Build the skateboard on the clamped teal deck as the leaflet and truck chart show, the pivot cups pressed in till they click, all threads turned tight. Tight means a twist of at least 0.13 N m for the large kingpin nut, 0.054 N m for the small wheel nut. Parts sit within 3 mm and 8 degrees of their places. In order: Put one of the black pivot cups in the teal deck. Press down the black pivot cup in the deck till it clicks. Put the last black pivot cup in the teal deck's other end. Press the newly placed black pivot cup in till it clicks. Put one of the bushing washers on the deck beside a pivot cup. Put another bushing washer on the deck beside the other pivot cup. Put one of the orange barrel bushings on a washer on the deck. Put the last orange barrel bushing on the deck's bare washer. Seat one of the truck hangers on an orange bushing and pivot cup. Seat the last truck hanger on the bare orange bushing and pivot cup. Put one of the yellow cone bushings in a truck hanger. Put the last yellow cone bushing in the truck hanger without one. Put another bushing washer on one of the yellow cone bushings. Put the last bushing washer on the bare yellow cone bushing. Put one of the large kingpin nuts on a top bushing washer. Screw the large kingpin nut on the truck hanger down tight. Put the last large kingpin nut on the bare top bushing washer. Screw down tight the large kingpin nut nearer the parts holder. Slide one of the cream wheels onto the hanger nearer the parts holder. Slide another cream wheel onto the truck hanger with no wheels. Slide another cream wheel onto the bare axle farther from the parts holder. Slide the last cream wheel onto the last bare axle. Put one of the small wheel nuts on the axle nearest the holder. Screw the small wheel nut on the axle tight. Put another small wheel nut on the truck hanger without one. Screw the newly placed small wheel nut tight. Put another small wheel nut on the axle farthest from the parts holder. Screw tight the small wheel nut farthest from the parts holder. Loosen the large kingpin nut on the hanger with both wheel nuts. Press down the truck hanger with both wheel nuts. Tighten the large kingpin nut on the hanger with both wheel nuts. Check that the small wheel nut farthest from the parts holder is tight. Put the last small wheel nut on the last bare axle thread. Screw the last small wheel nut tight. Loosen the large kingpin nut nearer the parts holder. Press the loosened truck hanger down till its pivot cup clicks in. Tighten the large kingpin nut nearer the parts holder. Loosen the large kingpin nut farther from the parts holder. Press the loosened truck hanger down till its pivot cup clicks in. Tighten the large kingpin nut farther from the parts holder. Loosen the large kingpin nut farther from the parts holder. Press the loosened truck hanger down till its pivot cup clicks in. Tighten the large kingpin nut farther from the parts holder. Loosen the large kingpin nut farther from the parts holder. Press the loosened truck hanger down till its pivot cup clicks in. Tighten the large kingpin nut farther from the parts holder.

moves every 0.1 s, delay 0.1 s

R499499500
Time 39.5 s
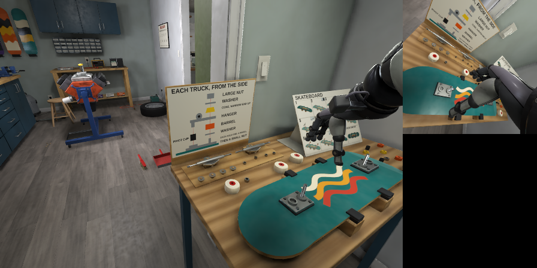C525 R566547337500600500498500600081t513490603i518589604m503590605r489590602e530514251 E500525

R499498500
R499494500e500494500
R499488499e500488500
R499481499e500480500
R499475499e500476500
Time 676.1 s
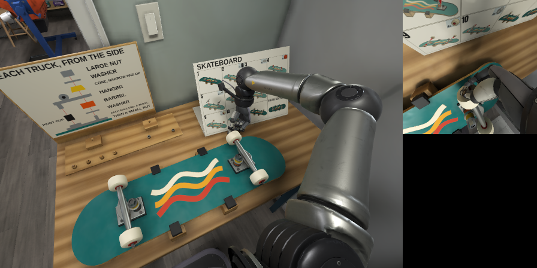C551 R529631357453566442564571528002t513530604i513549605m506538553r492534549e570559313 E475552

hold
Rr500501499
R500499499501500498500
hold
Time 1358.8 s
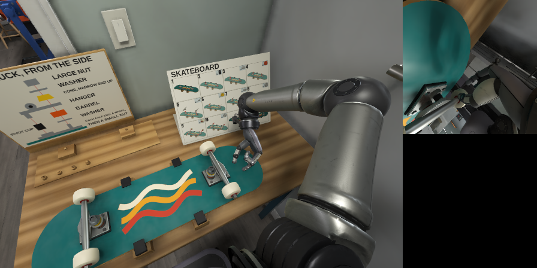C551 R533631323438542433579533448015t512520604i513559606m505537562r492534555e569556313 E475552

hold
R501502499
hold
hold
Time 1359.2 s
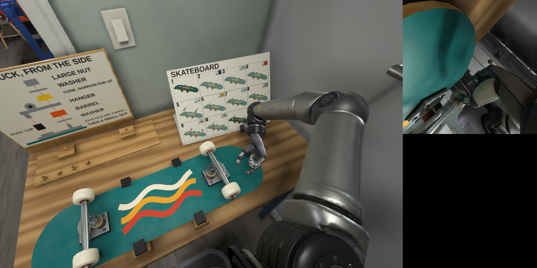C551 R536635323429527435571530436017t512519604i512559605m505537562r492534555e568563315 E475552

hold
R496487500509497493500t500492500i500508500
R492475500518494486500t500483500i500517500
R489466500526491481500t500480500i500520500
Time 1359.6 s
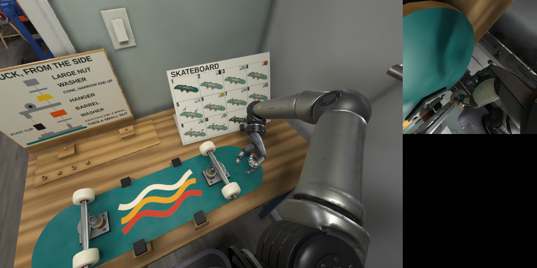C551 R536634323431532435573530438022t512516604i512563606m505537562r492534555e568562314 E475552

R487465500530490479500
R487466500531489478500e497450481
R487467501531489478500
R487467500531489477500
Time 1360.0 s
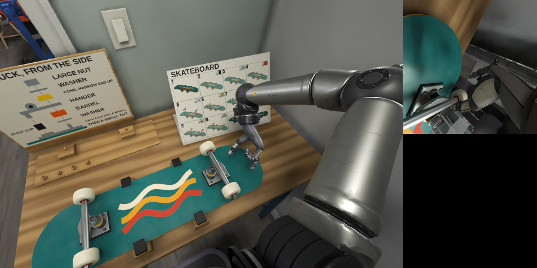C551 R532624324450567445586529458048t512499604i512580606m505537562r492534555e571547309 E475552

R487468499531490478500
R486468499531490478500
R486469498531489478500
R486469498531489478500
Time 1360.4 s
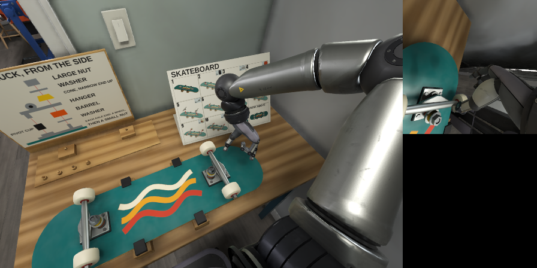C551 R529614325476592470596517477048t512498604i512580606m505537562r492534555e565531302 E475552

R487472498530490479500
R491479499521493485500
R495489499
hold
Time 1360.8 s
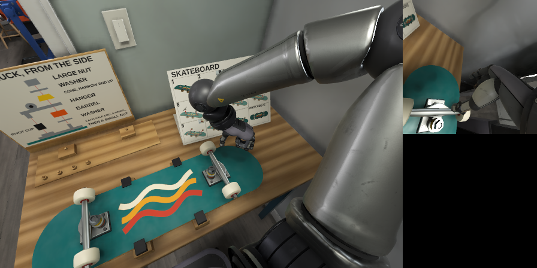C551 R526606326499600499600501491048t512498604i512580606m505537562r492534555e554519296 E475552

hold
hold
hold
hold
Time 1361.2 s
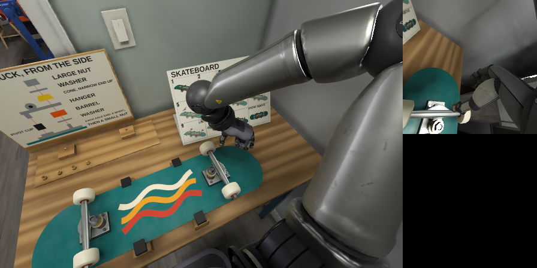C551 R526606326500600500600500491048t512498604i512580606m505537562r492534555e552518295 E475552

hold
R498500501501498500500
R494500506503494501500
R488501513505488502500
R479501521507482503500
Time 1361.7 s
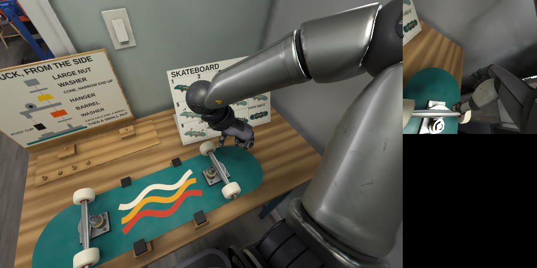C551 R525606327500600501600500493048t512498604i512580606m505537562r492534555e552518295 E475552

R470501529508474504500
R458500535510466504500
R445498539512457504500
R431496538514449504500
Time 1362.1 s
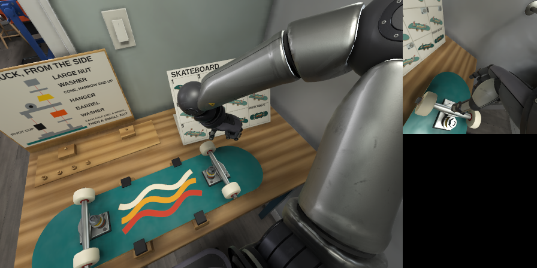C551 R517606335494600508598504520048t512498604i512580606m505537562r492534555e548518297 E475552

R416494533515442504500
R401491524516435503500e475506511
R388488511516429501500e473509512
R378486493518424499500e472511513
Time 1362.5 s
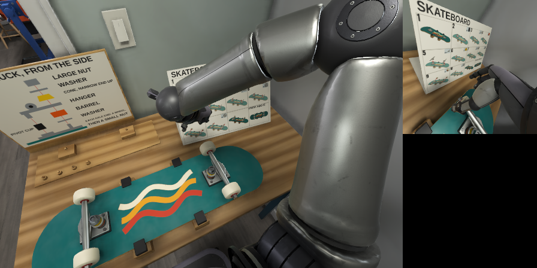C551 R491605348482597517568500574048t512498604i512581606m505537562r492534555e540519300 E475552

R373485473520420498500e470513512
R372483454522418499500e469514512
R377482439523419502500
R388480430521422505500
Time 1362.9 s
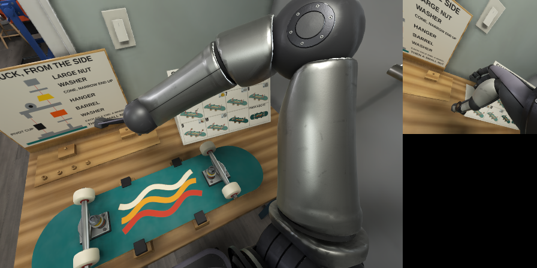C551 R450600342470594515486480597048t512498604i512581606m505537562r492534555e530523304 E475552

R406483429516429507500e470517508
R427487433511436505500e472516506
R447495437508442500500e474516505
R465503443508446495500e476517505
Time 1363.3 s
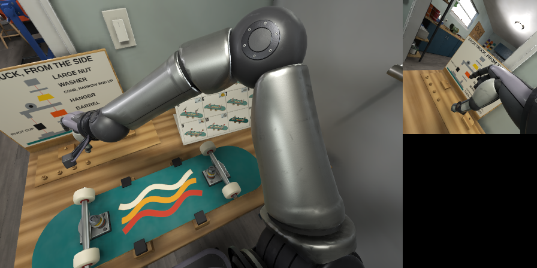C551 R417594319456590502423461550048t512498604i512581606m505537562r492534555e519527305 E475552

R480511450509451490500e477518505
R493517460510456487500e478517503
R502521471511462484500e480515502
R507521480511468483500e481514501
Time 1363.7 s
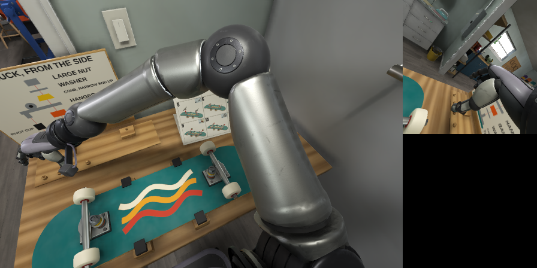C551 R408597302468594488406467495048t512498604i512581606m505537562r492534555e511532306 E475552

R510519488511474484500e483512500
R511518494510479485500e486510499
R511515498509484487500e488508499
R509511501507488489500e491507499
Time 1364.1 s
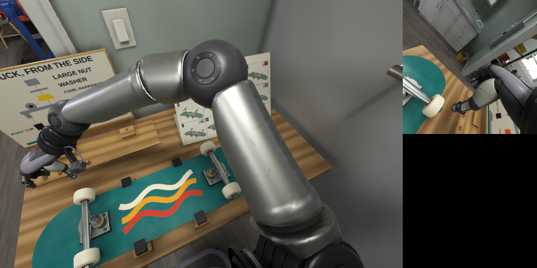C551 R411604297489599493409487461048t512498604i512581606m505537562r492534555e505537306 E475552

R507507501505493492500e494504499
R504504501503496495500
hold
hold
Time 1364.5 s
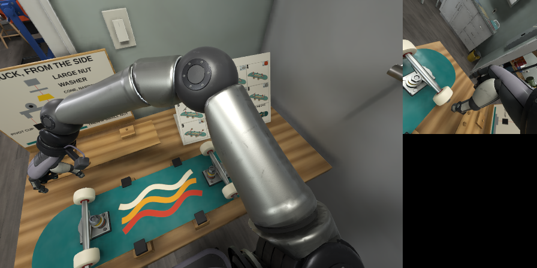C551 R414607297500600499413499450048t512498604i512581606m505537562r492534555e503538306 E475552

R500499499
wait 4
R501499498
hold
hold
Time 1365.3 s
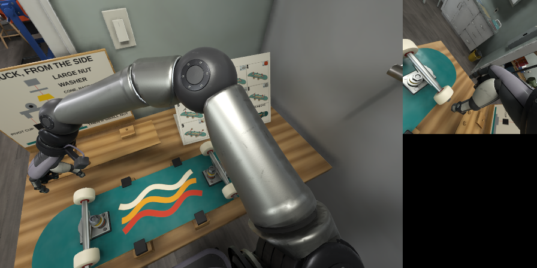C551 R415607297500600500414500450048t512498604i512581606m505537562r492534555e503538306 E475552

hold
hold
R500512499
R500524499
R500535499
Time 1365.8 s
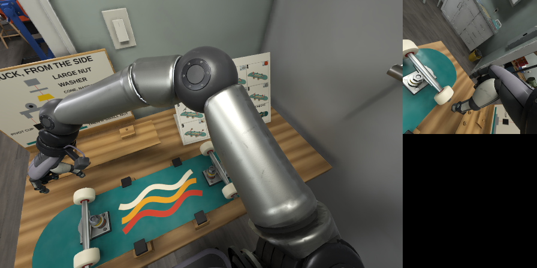C551 R415608297500600500413500450048t512498604i512581606m505537562r492534555e503538306 E475552

R499535500500500501500
R500526500
hold
R500504499
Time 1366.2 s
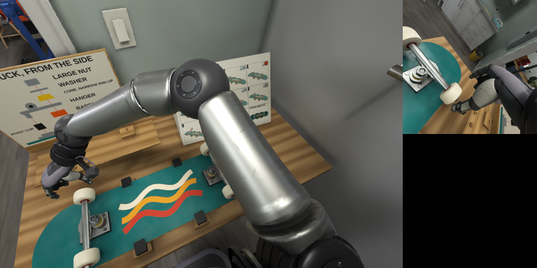C551 R415619297500600500413500450048t512498604i512581606m505537562r492534555e501544308 E475552

hold
hold
R500510498
R500520496
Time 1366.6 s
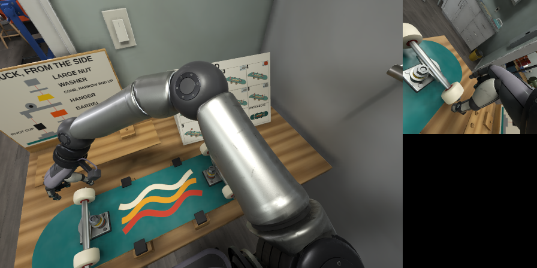C551 R414620297500600500413499450048t512498604i512581606m505537562r492534555e500545308 E475552

R500526496
R499524497
R498517498
R497511497
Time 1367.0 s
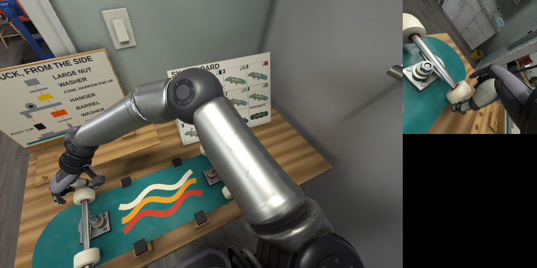C551 R414627296500600500414500450048t512498604i512581606m505537562r492534555e499548309 E475552

R496505497
R495502496
R495500497
R495500497
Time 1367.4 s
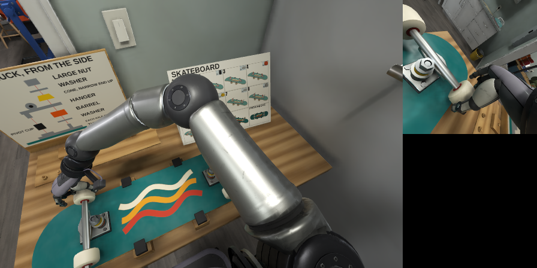C551 R413630296500600500413500450049t512498604i512581606m505537562r492534555e497550308 E475552

hold
R498499498
R503499500t500504501
R506499502
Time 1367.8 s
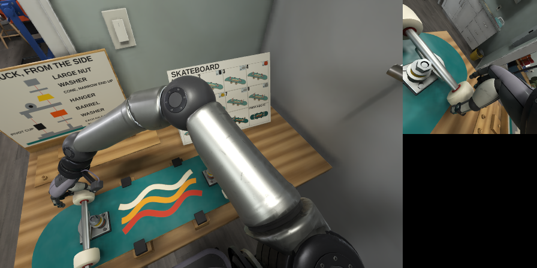C551 R412630295500600500413500450051t513495604i512581606m505537562r492534555e496551308 E475552

R506500502t500505501
R504500501t501504501
Rt500501500
Rt500499500
